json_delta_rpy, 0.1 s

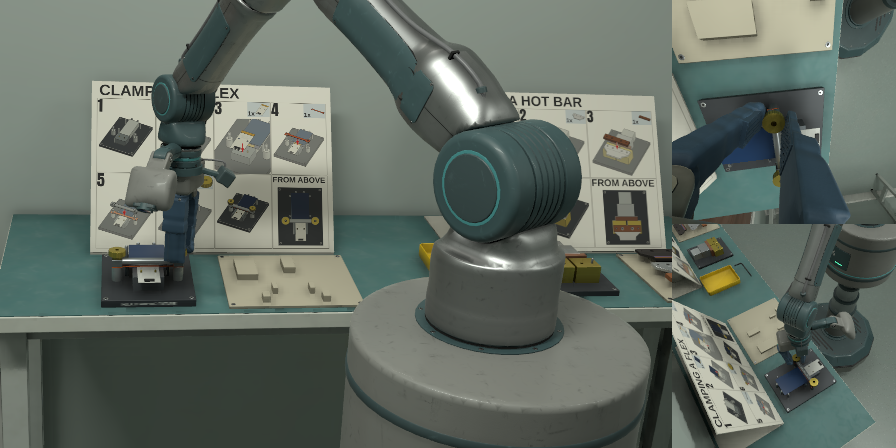R 577 302 61, -8 3 -100, -90 42 9, 25. Camera -1053 498 727, 90 -25 -34, -24 -97 7

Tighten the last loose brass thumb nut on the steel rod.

{"arm": {"position": {"x": 1.4, "y": 1.7, "z": 0.2}, "rotation": {"roll": 0.0, "pitch": -0.1, "yaw": -11.9}, "grip": 0.11}}
